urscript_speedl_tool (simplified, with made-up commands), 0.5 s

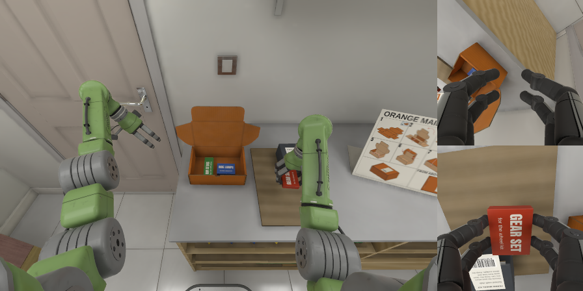R 269 604 374, 1 100 -1, -100 1 8, 54, tips 19 -34 147, 18 36 146, -18 36 146, -18 -34 146. L -274 561 527, 50 86 0, -61 36 71, 30, tips 19 23 146, 18 -23 147, -18 -24 147, -18 23 147. Base. Head 0 48. Camera 1572, 0 75 67, 100 0 0

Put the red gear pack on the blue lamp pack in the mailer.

right: speedl(in_tool([-0.081, 0.215, 0.004, -0.01, 0.00, -0.06]), a=5)
right: rq_move(176)
right: set_thumb([0.000, 0.000, 0.000])
right: set_index([0.000, 0.000, 0.000])
right: set_middle([0.000, 0.000, 0.000])
right: set_ring([0.000, 0.000, 0.000])
left: speedl(in_tool([0.000, 0.000, 0.000, 0.00, 0.00, 0.00]), a=5)
left: rq_move(194)
left: set_thumb([0.000, 0.000, 0.000])
left: set_index([0.000, 0.000, 0.000])
left: set_middle([0.000, 0.000, 0.000])
left: set_ring([0.000, 0.000, 0.000])
set_base([0.000, 0.000, 0.000])
set_head([0.00, 0.00])
